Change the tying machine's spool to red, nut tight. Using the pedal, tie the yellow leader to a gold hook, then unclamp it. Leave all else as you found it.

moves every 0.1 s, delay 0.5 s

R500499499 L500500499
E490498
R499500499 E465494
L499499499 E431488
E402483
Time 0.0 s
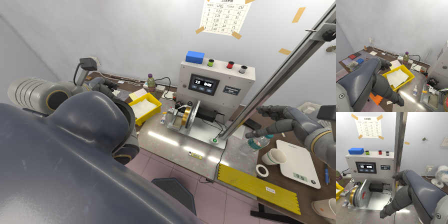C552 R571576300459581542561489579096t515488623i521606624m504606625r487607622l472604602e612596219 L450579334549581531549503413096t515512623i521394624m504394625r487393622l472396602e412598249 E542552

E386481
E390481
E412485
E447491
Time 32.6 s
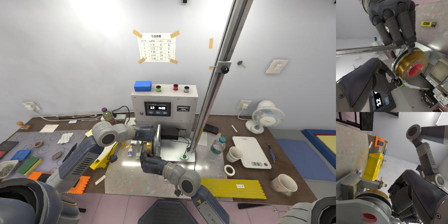C545 R476632309464536586407487466000t521544580i517548624m506543575r490540566l478539560e567631218 L476623333504568573402488516000t516461623i517448623m507455563r490458556l478459551e399614256 E503546

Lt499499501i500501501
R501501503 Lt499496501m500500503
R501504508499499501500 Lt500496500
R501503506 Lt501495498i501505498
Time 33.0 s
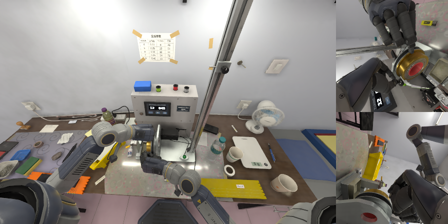C545 R476633309464536586407487466000t521544580i517548624m506543575r490540566l478539560e567631218 L475623333504569573402488516000t516460622i517449624m507455563r490458556l478458551e399614255 E503546

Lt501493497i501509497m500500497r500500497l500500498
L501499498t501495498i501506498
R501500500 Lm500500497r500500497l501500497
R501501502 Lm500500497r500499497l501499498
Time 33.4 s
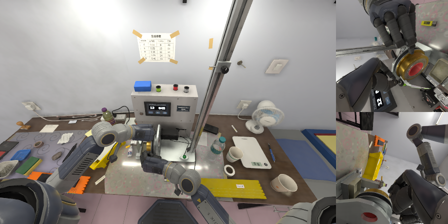C545 R476633310464536586407486466000t521544580i517548624m506543575r490540566l478539560e567631218 L475623334504569573402488516000t515460625i516448626m506456574r490460566l479461560e399614256 E503546

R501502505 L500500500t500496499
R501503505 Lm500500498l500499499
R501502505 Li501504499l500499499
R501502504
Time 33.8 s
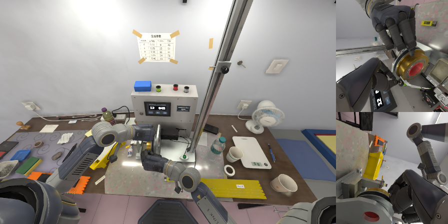C545 R476634311463537585407486466000t521544580i517548624m506543575r490540566l478539560e566631219 L476622333504569573402488516000t515460624i517449625m506456572r490460563l479461558e399614255 E503546

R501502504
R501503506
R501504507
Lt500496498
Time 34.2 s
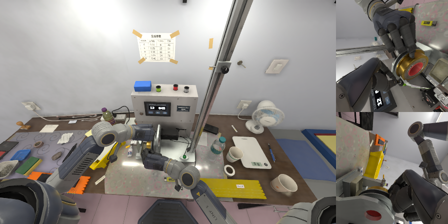C545 R476635313463537585407486466000t521544580i517548624m506543575r490540566l478539560e565632221 L475623334504569573402488516000t515460624i517449625m506456569r490459561l479460556e399614255 E503546

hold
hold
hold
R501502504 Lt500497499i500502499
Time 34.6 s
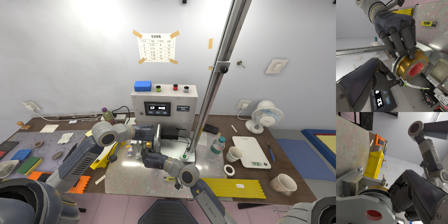C545 R475635315462536585408485465000t521544580i517547624m506543575r490540566l478539560e565632223 L475622334504569573402488516000t515460624i517449626m506456569r490459561l479459555e399614256 E503546

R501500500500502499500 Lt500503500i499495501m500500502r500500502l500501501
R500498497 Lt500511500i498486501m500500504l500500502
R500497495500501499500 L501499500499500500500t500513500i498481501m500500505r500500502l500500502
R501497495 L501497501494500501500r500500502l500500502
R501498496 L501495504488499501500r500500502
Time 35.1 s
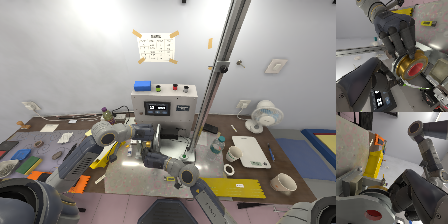C545 R476635315462536585408485465000t521544580i517548625m506543575r490540566l478539560e565632223 L475622334504569573402488516000t515461624i517449625m506456569r490459561l479459555e399614256 E503546

L501496507486499501500r500500502l500500501
L501498509486500501500t501500500l500500501
L501502508490500501500r500501501
L501504506495500500500t500499500r500501501l501501501
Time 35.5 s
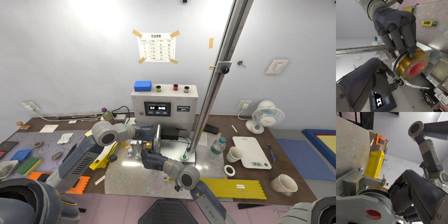C545 R476635313464537586407486467000t521544580i517548625m506543575r490540566l478539560e565632220 L476622334504570571402488517010t515472624i516436626m506456573r490459563l478460557e399614256 E503546

L501506504498500500500
L501506503
L501504502
hold
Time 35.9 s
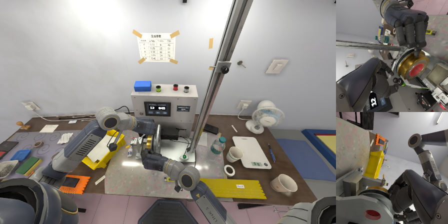C545 R476634313464537586407486467000t521544580i517548625m506543575r490540566l478539560e566632220 L475622337502583556402490518016t515475624i515431626m506456574r490459565l478460559e397608269 E503546

hold
hold
Lt500496500i500507499
hold
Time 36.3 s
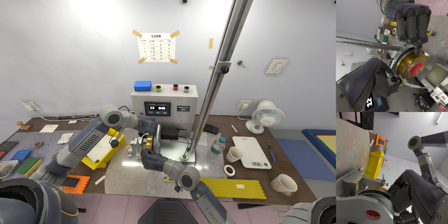C545 R476634312464537586407486467000t521544580i517548625m506543575r490540566l478539560e566632220 L476625339502585553402491519015t515474624i515431626m506456574r490460566l479461560e398607272 E503546

Lt500496500i500506500
Lt500496500i500504500
Li500504500
Lt500496500
Lt500496499i501506498
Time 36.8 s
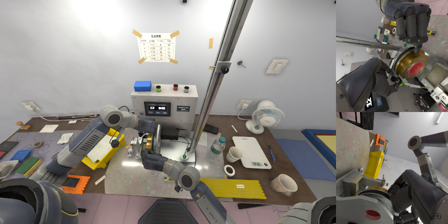C545 R476634312464537586407486467000t521544580i517548625m506543575r490540566l478539560e566632220 L476625339502585553402491519011t515472624i515435626m506456574r490460566l479461560e398607272 E503546

Lt501484495i503517494m500500498r500500498l500500498
Lt503474489i505527487m500500497r500500497
Lt504471487i506530485m500500497r500500497l501500497
Li506530485m500500497r500500497
Lm500500497r500500497l501499497
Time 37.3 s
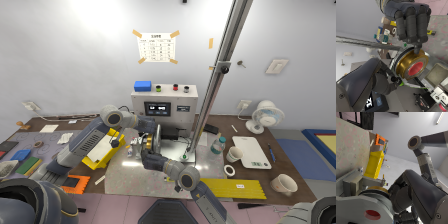C545 R476634312464537586407486467000t521544580i517548625m506543575r490540566l478539560e566632220 L476625339502585553402491519005t515468625i515439626m506456574r490460566l479461560e398607272 E503546

Lt504480492i505524489m500500497r500500497
Lt505487494i504521489m500500497r500500497l500500498
Lt506486494m500500497r500499497l500500498
L497503498t503508506i499497503m500500507r500500506l500501505
Lt504507506
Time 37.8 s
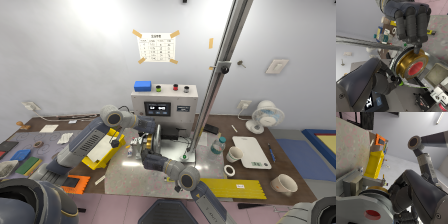C545 R476634312464537586407486467000t521544580i517548625m506543575r490540566l478539560e566632220 L476625339502585553402491518000t514462622i516444624m506456571r490460563l479461557e398607272 E503546

Lt505504504i500501501m500500506
Lt504497499i501508497
L499501497501500500500t505485494i503520492m500500497r500499498l500499499
L499500495503500500500t507476488i506529485r500500497l501500497
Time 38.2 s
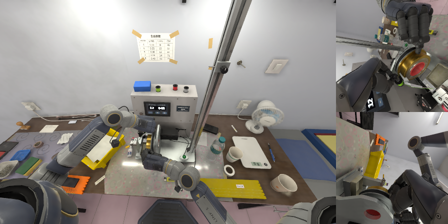C545 R476634312464537586407486467000t521544580i517548625m506543575r490540566l478539560e565632220 L476624339502584553402491519000t511453619i517450623m506456567r490460559l479460554e398607273 E503546

L498500494504500501500t506475487i506530483m500500497r500500497l501500497
L497500495504500501500t507477488m500500497r500500497l501500497
L496500497503500500500i506529484m500500497r500500497
Lm500500497r500500497l500500498
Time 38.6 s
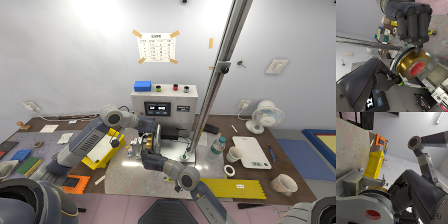C545 R476634312464537586407486467000t521544580i517548625m506543575r490540566l478539560e565632220 L476624339502585553402491519000t512458624i516445626m506456574r490460566l479461559e398607272 E503546

Lm500500497r500500497l500500498
Lm500500497l500500498
Lm500500497r500499498l500499498
Lm500500497
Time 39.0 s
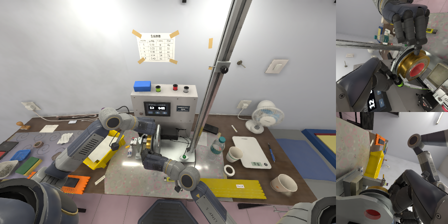C545 R476634312464537586407486467000t521544580i517548625m506543575r490540566l478539560e565632220 L476624338503582558402490519000t510452621i517448625m506456570r490460562l479461556e398609270 E503546

Lm500499498r499499498l500499499
Lm500499498r499499499l500499499
L499500499500500500500l500499499
Lt508480489i506528484r500498499l500499499
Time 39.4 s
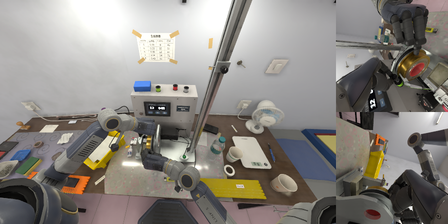C545 R476634312464537586407486467000t521544580i517548625m506543575r490540566l478539560e565632220 L476624338503581559402490519000t510451621i517448625m506456566r491460559l479461553e398609269 E503546

Lt508481489i506527485
L498500499t508481488i507526485
Lt508482489i507526486
L498499500t507490494i506518492m500499498r500499498l500499499
L498497502t506498498i504509497m500499497l500499498
L498494501t505506501i503500501r500499498
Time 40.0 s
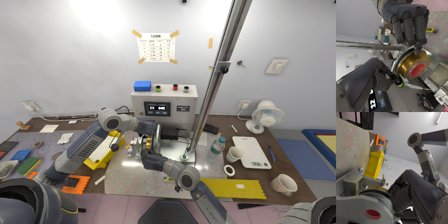C545 R476634312464537586407486467000t521544580i517548625m506543575r490540566l478539560e565632220 L477624338504581559402491519000t509451621i517449625m506455563r490458557l478459551e398609269 E503546

L499492497t504505501i503498502m500501501r500500501l500501501
L499491493m500501504r500501503l501501503
L499490490t501498499i500505498m500502506r500502505l501502504
L500491489t502485494i501517492l501501503
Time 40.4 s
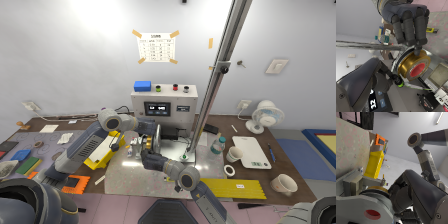C545 R476634312464537586407486467000t521544580i517548625m506543575r490540566l478539560e565632220 L477623338504581559402491519000t509452620i517450625m506455562r490457556l478458550e398609269 E503546

L500491489t504475487i505524485m500500501r500500501
L500493492t504483492i505515492m500500497r500499497l500499498
L500496496t505492497i504504498r500499497
Lt503508503i501486507m500500497
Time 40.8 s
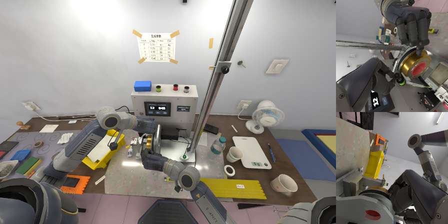C545 R476634312464537586407486467000t521544580i517548625m506543575r490540566l478539560e566632220 L476620337503581559402491519000t513459621i520448626m506455562r490457556l478458550e398608270 E503546

Lt503510504i501485507m500499499r499499499
L501500499t502514504i500486505m500500512r500503510l501503509
L500502497503500500500t502521503i499479504r500503510
L500504493508500500500t501518502i498480502
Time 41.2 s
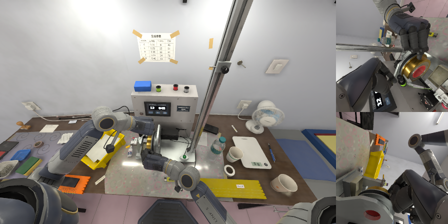C545 R476634312464537586407486467000t521544580i517548625m506543575r490540566l478539560e566632220 L476617333503581559402491519000t509450617i519464619m506456565r490458558l478459553e397607269 E503546

L500505489511499500500t501511501i497483501
L500506489512499500500t502504501i498488500
L500504492510500500500t502500501i498492499
Li498494499
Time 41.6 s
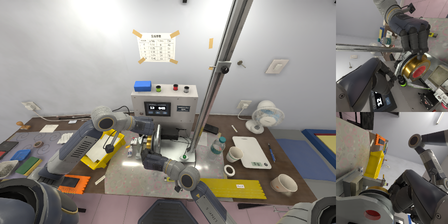C545 R476634312464537586407486467000t521544580i517548625m506543575r490540566l478539560e566632220 L476617333503581559402491519000t511459620i520449626m506456565r490458558l478460553e397607269 E503546

Lt501499501i498496498
L501500499
Lt501499501i500499498
Li500502499
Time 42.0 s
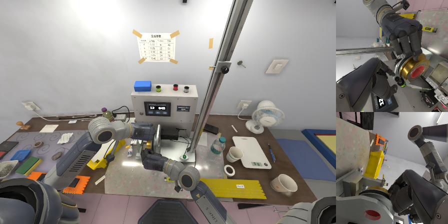C545 R476634312464537586407486467000t521544580i517548625m506543575r490540566l478539560e566632220 L475619330503571570402488516016t512476622i517434629m506456574r490460566l479461560e399613258 E503546

Li500502499
R500500499
R500501501501499501500
R501502504 Li499500500
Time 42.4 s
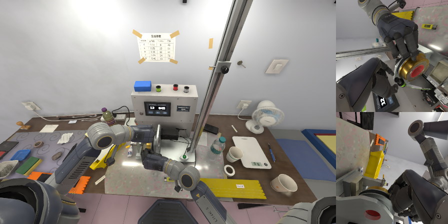C545 R476634313464537586407486467000t521544580i517548625m506543575r490540566l478539560e565632220 L475619329503569573402487516017t514475623i515430627m506456574r490460566l479461560e399615254 E503546

R501502504
hold
hold
hold
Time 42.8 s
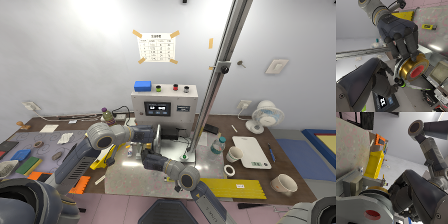C545 R476634313464537586407486467000t521544580i517548625m506543575r490540566l478539560e565632220 L476619329503569573402487516015t514474624i516432626m506456574r490460566l479461560e399615255 E503546

R501501503
R501503505
R502504507
R501504508500501499500
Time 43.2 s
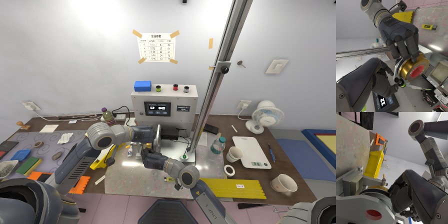C545 R476635314463536586407486466000t521544580i517548625m506543575r490540566l478539560e565632221 L475619329503569573402487516015t514474624i515432626m506456574r490460566l479461560e399615255 E503546

R501504509
R501505510
R502505511
R502505512
hold
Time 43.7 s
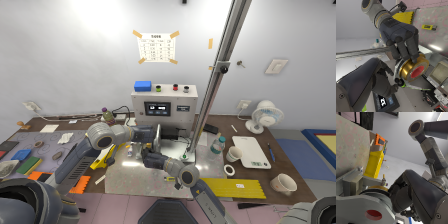C545 R476635315462536585407485465000t521544580i517548625m506543575r490540566l478539560e565632223 L475619330503568573402487516015t514474624i515432626m506456574r490460566l479461560e399615256 E503546

hold
L499504502505500499500
R501506513 L498507502510500499500
L499507504508500500500
